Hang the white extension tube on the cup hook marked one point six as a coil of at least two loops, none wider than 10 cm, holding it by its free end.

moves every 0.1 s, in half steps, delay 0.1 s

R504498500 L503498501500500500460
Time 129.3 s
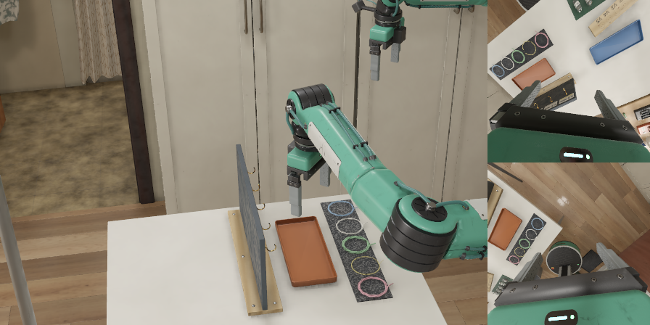C532 R580738723500600499554501584110e673694737 L525741589500600500446500416110e562700504

L508504510500496500460
L517512526500492500460
L529522549500484500460
L540534570500476500473
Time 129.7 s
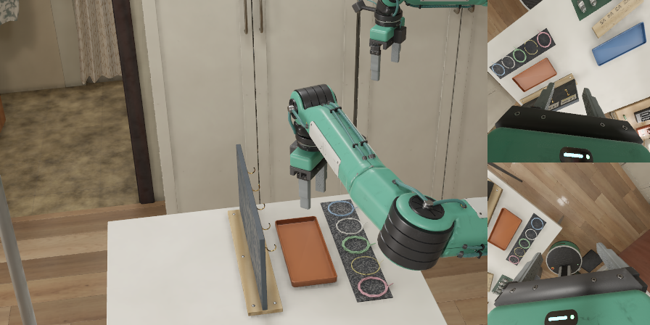C532 R581738723500600499554500584110e673694737 L527744593500600500449500414047e561700506

L549542582500472500500e477494561
L549544584500472500500e479492565
L547544584501472502500e479494571
L547544584501472502500
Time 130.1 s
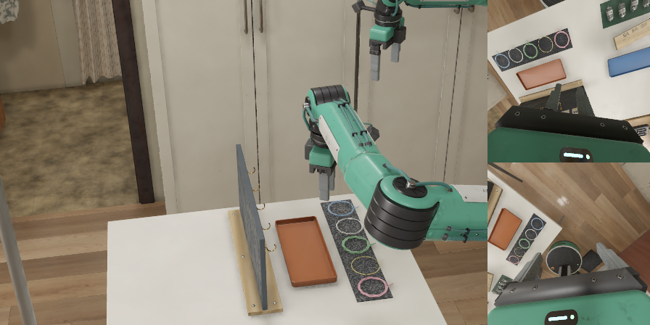C532 R581738723500600499554500584110e673694737 L536753610500600499468499405031e557699517

L549546582502470499500
L547548582502470499500
L546550581502472499500e486506583
L546548581500472500500
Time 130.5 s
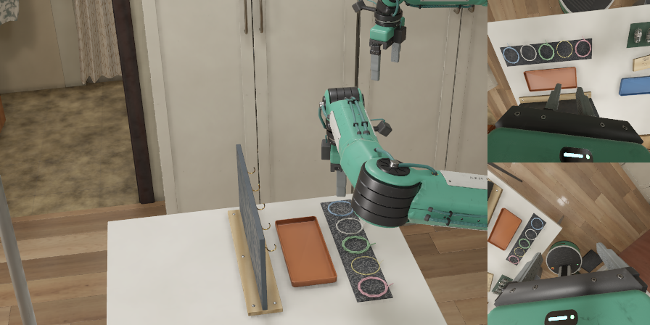C532 R581738723500600499554500584110e673694737 L545763628500600499489499401031e553700533

L546548581501472502500
L546552581503472501500
L543554578502470499500e500520589
R501498497 L542556576500470500500e504522589
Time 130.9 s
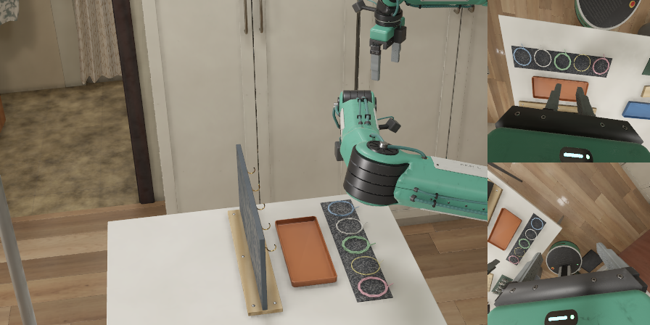C532 R581738723500600499554501584110e673694737 L556776647500600499513499401031e552703556

L542556576501472502500e508526588
L542562576503472501500e510534589
L540564572502472499500e514538587
L539568568500472500500e518544586
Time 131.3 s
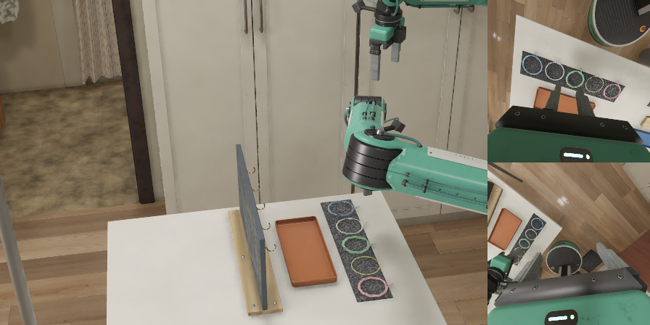C532 R581738723500600499554501584110e673694737 L563788662500600499531499405031e553707570

L535572564501472502500e520544576
L530578557503470501500e522548571
L522578543503474501500
L513570527502480499500
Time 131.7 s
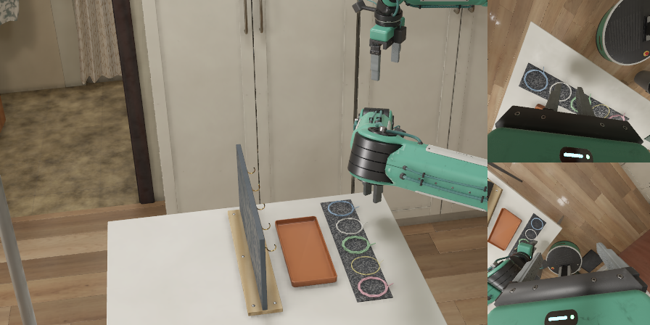C532 R581738723500600499554501584110e673694737 L570804675500600499551499414031e557716586

L505556511500486500500
L497542499
L498524496
L498508496503500501500
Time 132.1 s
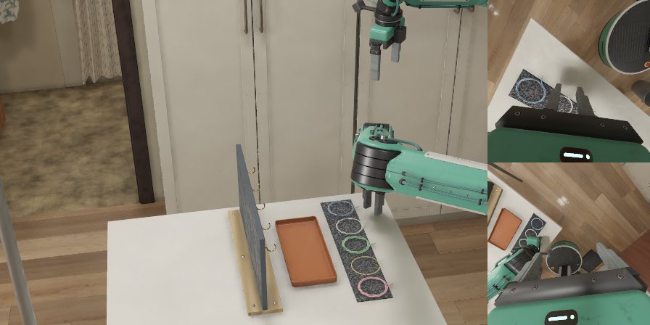C532 R581738723500600499554501584110e673695737 L571815678500600499558499418031e560724592

hold
hold
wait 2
L501496497
L502496495
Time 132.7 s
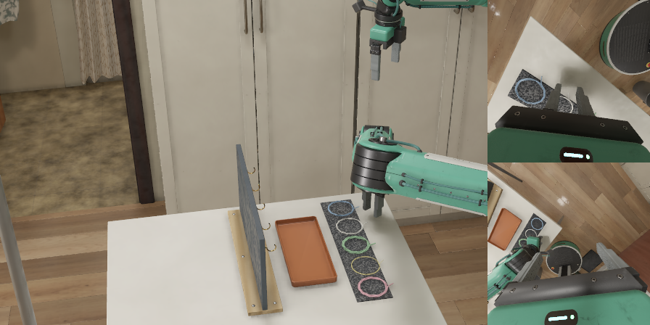C532 R581738723500600499554501584110e673695737 L571816678500600500558500418031e559725592

L502496495
hold
hold
L502498499500500500483
L501500497
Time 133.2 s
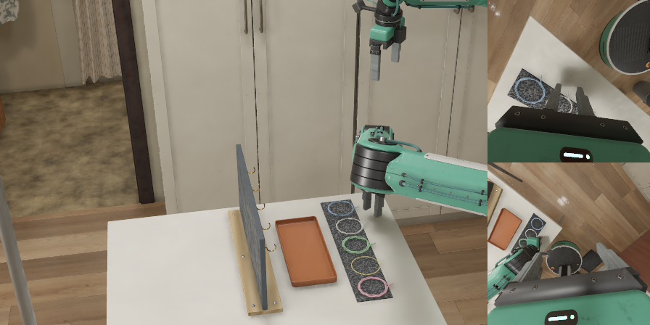C532 R581738723500600499554501584110e673695737 L571815677500600500558500418031e559725591

L498502494
L495504493
L495506493
L497506493
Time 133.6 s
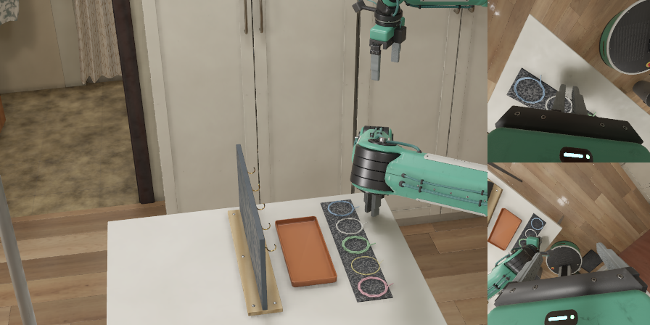C532 R581738723500600499554501584110e673695737 L570816677500600500558500418014e559725591

L497506493500498500500
L497504493
L495504493
L495504493
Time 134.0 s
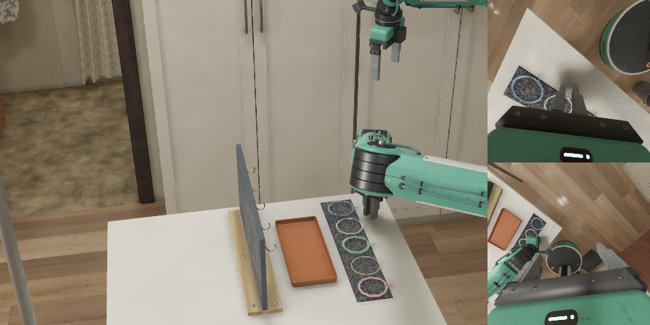C532 R581738723500600499554501584110e673695737 L569818676500600500558500419014e559726590

L497506493
L498506494
L498506494
L498506494e502504506
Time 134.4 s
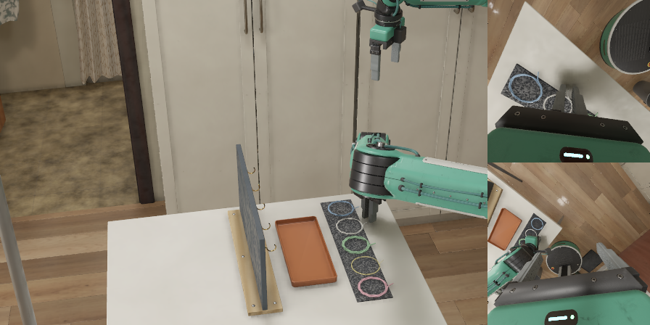C532 R581738723500600499554501584110e673695737 L568819675500600500558500419014e558727590

L497506493
L497506493
L497508493
L498506494
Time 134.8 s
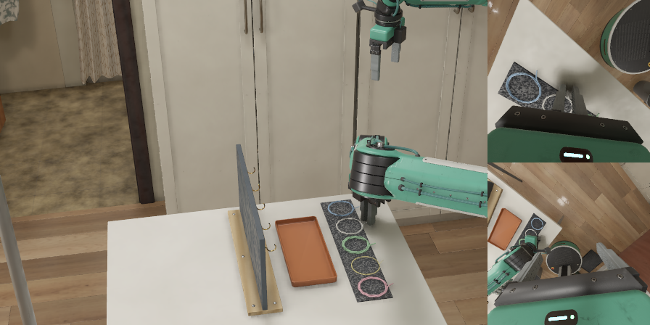C532 R581738723500600499554501584110e673694737 L567821674500600500558500419014e558728589

L498506494
L501498497
hold
hold
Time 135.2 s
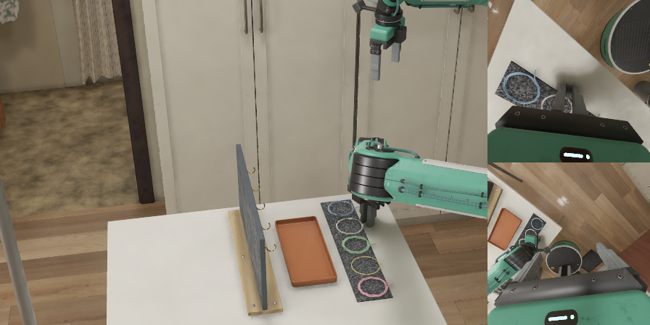C532 R581738723500600499554501584110e673694737 L567822674500600500558500419014e558728589

hold
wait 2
L499496498500500500487
hold
L501498497
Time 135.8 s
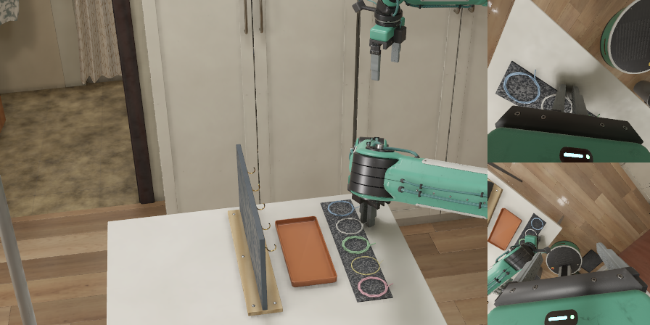C532 R581738723500600499554501584110e673694737 L567822674500600500558500419005e558728589

hold
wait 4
L502490499
L499480498
L498466496
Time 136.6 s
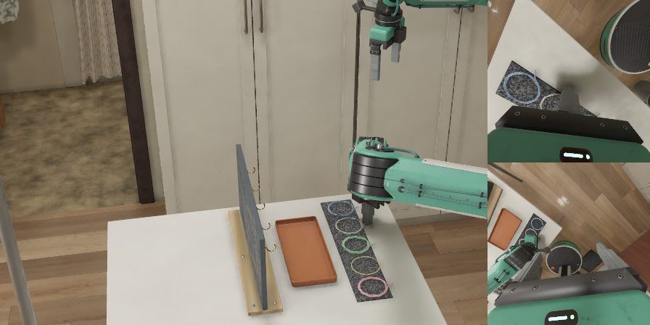C532 R581738723500600499554501584110e673694737 L567821674500600500558500419000e558727589

L498454494
L492440490
L486436486e493468483
L482444482e493470477
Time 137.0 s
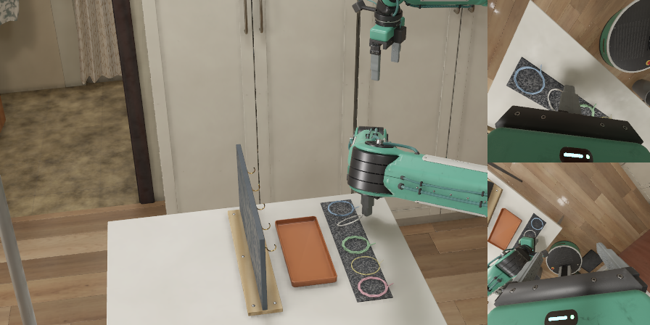C532 R581738723500600499554501584110e673694737 L566812673500600500558500419000e557723586

L482458483e494480481
L488476487e497494493
L496490495e500500500
Le502502504
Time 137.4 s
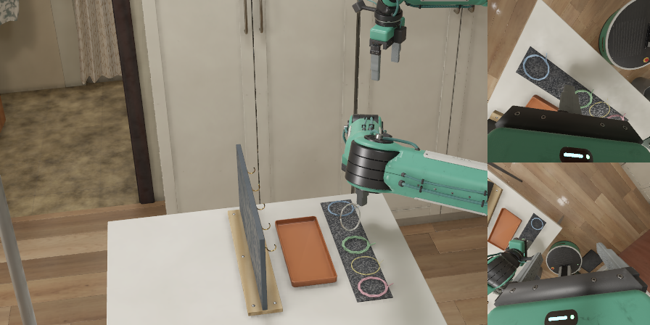C532 R581738723500600499554501584110e673694737 L563803670500600500558500419000e556717582

hold
hold
hold
L501498497
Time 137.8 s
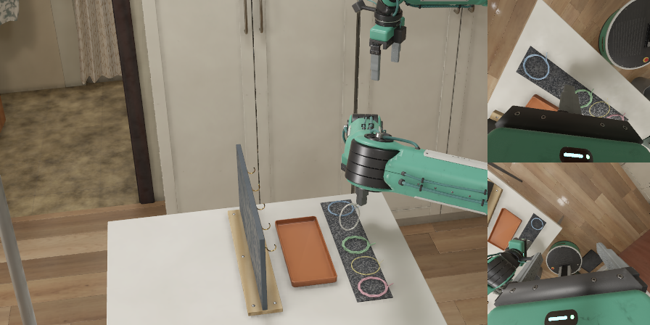C532 R581738723500600499554501584110e673694737 L562803670500600500558500419000e556717582

hold
hold
hold
hold
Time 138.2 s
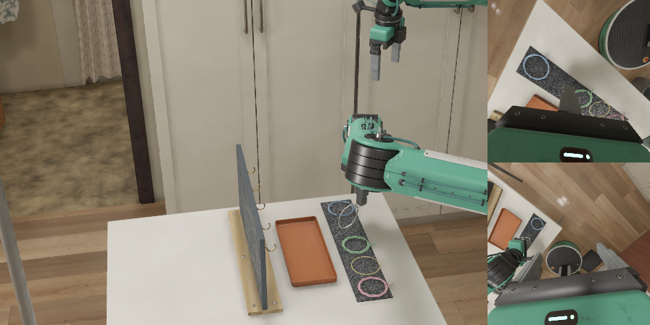C532 R581738723500600499554501584110e673694737 L562803670500600500558500419000e556717582

hold
hold
hold
hold
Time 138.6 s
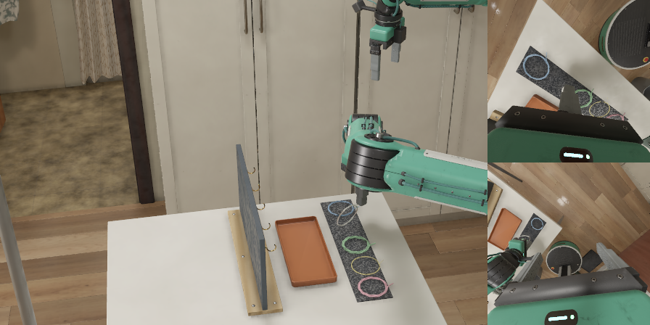C532 R581738723500600499554501584110e673694737 L562803670500600500558500419000e556717582

hold
hold
hold
hold
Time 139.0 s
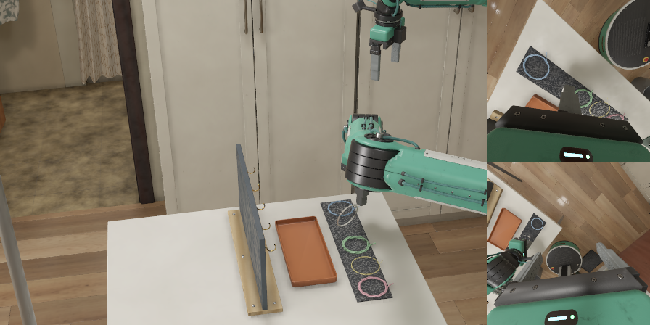C532 R581738723500600499554501584110e673694737 L562803670500600500558500419000e556717582

hold
hold
hold
hold
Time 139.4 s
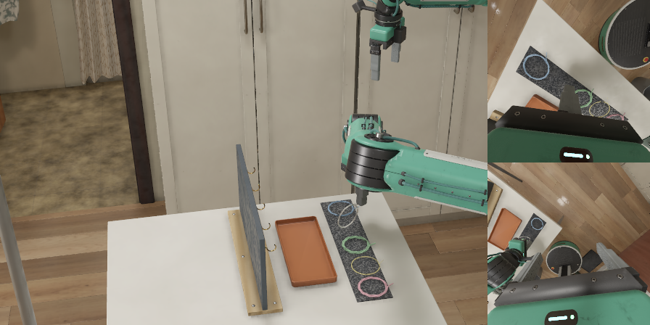C532 R581738723500600499554501584110e673694737 L562803670500600500558500419000e556717582

hold
hold
hold
hold
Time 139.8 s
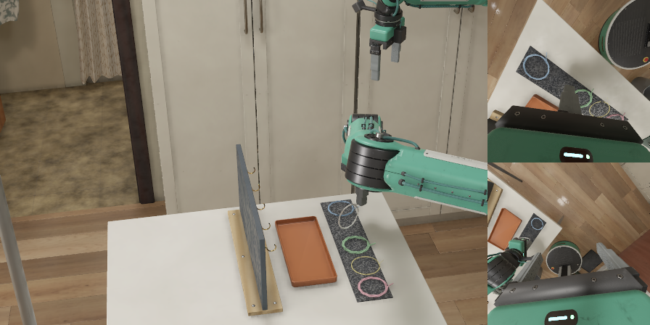C532 R581738723500600499554501584110e673694737 L562803670500600500558500419000e556717582

hold
hold
hold
L492486490501492502500
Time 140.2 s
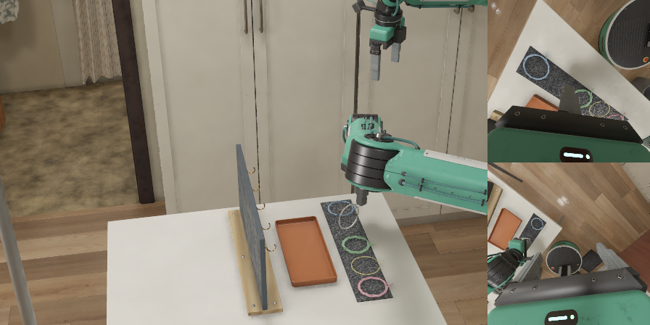C532 R581738723500600499554501584110e673694737 L562803670500600500558500419000e556717582

L482474482503484503500
L467460468504476505500
L454452456505470507500
L446450447505466507500
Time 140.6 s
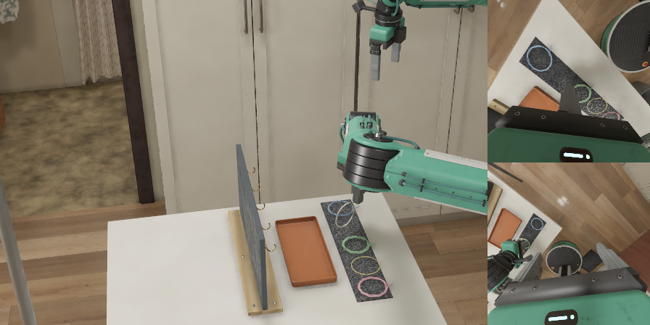C532 R581738723500600499554501584110e673694737 L559799667498600501566502425000e554714577

L445456445505464507500e491470447
L445462445503464507500e495470450
L442464444504464509500
L442466442504466509500
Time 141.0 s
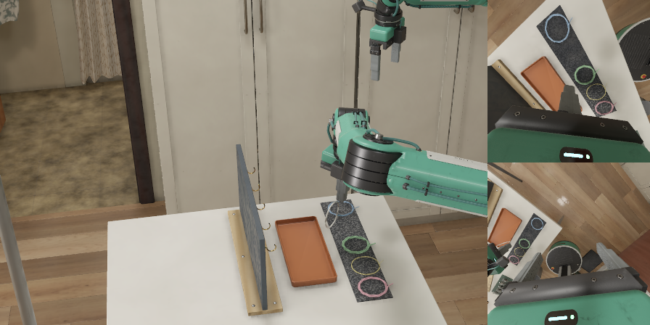C532 R581738723500600499554501584110e673694737 L547790656492600503583509445000e552707565

L438470443505466507500
L436474444505464507500e499488455
L433478447503464507500e500490463
L439480456503470507500e500492474
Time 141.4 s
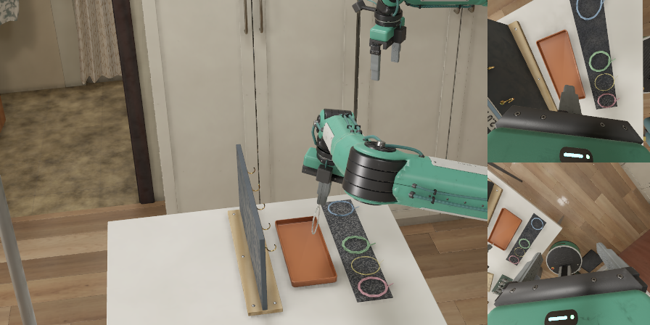C532 R581738723500600499554501584110e673694737 L533784644486599504594515469000e551703552

L444484464503474507500
L453490474502480506500
L461494484502486504500
L472496490
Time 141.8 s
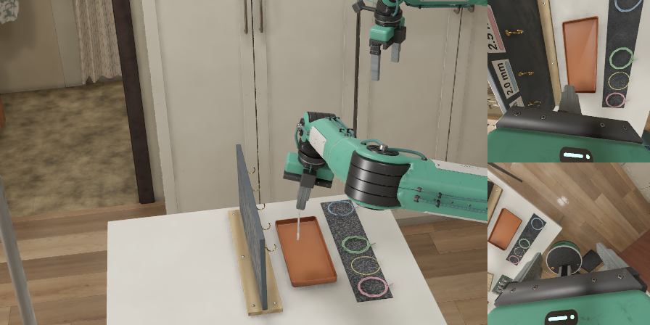C532 R581738723500600499554501584110e673694737 L521781637480598503597520488000e552702547

L483496494
hold
L499498498
hold
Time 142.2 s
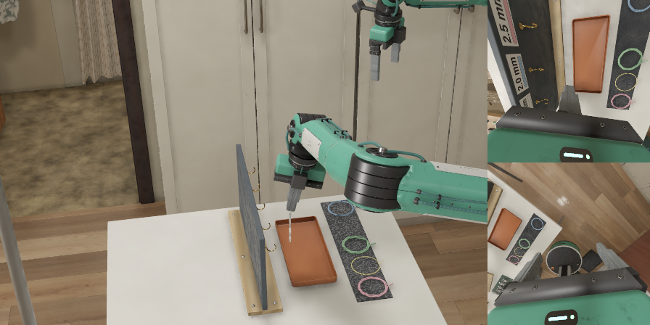C532 R581738723500600499554501584110e673694737 L516780635480598502597520491000e551703546

hold
hold
hold
L504498500
